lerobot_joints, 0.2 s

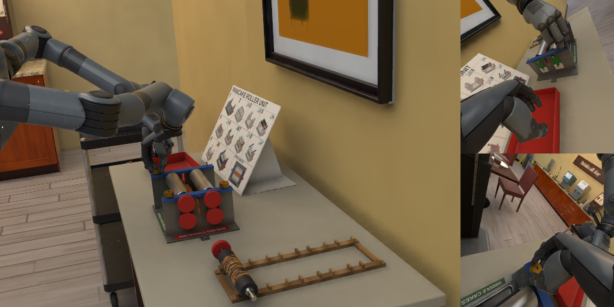R joints 72 20 -71 76 109 -71 -70, 490 119 127, 0 0 -100, -65 76 0, 16, tips 15 30 122, 25 63 123, 6 62 122, -13 40 63. L joints 44 96 -71 114 107 -26 -30, 503 343 106, 0 0 -100, -70 71 0, 34, tips 17 -22 123, 26 -72 125, 6 -73 124, -13 -40 66. Torso joints 765. Base. Camera 457 -1486 666, 15 94 -31, 98 -18 -8
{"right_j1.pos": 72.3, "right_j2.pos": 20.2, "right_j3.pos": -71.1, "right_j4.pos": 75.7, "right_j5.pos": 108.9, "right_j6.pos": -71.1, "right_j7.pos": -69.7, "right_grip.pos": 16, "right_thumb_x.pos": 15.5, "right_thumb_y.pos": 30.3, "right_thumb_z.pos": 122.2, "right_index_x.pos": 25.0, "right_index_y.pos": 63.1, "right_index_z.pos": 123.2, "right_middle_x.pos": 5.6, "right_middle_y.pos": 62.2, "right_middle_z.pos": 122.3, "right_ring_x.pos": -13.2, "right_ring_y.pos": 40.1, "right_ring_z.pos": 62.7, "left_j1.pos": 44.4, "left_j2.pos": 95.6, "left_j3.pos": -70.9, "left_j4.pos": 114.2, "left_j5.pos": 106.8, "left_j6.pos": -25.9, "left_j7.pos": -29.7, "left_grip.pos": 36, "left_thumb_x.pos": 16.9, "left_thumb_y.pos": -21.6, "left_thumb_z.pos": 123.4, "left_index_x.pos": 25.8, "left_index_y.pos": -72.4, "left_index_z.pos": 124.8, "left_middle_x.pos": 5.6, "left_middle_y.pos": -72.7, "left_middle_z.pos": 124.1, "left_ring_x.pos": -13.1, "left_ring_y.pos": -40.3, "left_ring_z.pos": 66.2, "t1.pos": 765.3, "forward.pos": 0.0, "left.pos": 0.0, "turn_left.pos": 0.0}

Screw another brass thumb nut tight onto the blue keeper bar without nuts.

{"right_j1.pos": 72.0, "right_j2.pos": 21.2, "right_j3.pos": -71.4, "right_j4.pos": 78.0, "right_j5.pos": 108.1, "right_j6.pos": -69.0, "right_j7.pos": -66.4, "right_grip.pos": 1, "right_thumb_x.pos": 22.2, "right_thumb_y.pos": 67.3, "right_thumb_z.pos": 104.6, "right_index_x.pos": 24.0, "right_index_y.pos": 45.0, "right_index_z.pos": 116.2, "right_middle_x.pos": 5.6, "right_middle_y.pos": 46.3, "right_middle_z.pos": 115.3, "right_ring_x.pos": -13.2, "right_ring_y.pos": 40.1, "right_ring_z.pos": 60.6, "left_j1.pos": 44.4, "left_j2.pos": 95.8, "left_j3.pos": -70.9, "left_j4.pos": 114.3, "left_j5.pos": 107.0, "left_j6.pos": -25.8, "left_j7.pos": -29.9, "left_grip.pos": 36, "left_thumb_x.pos": 17.3, "left_thumb_y.pos": -21.9, "left_thumb_z.pos": 123.4, "left_index_x.pos": 25.4, "left_index_y.pos": -73.1, "left_index_z.pos": 124.6, "left_middle_x.pos": 5.6, "left_middle_y.pos": -72.6, "left_middle_z.pos": 124.2, "left_ring_x.pos": -13.2, "left_ring_y.pos": -40.3, "left_ring_z.pos": 66.3, "t1.pos": 765.4, "forward.pos": -0.1, "left.pos": 0.0, "turn_left.pos": 0.0}
